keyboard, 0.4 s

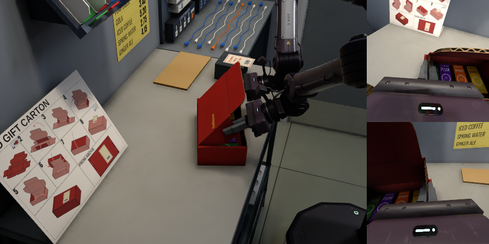R 136 775 1214, -97 23 5, 6 2 100, 2. L 127 756 972, -87 49 3, 3 -1 100, 2. Base. Camera 891, 0 60 80, 100 1 0

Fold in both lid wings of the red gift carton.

R> a31 s47 q4 x2 L> a13 s47 q4 x2 B -23 -5 -4.0
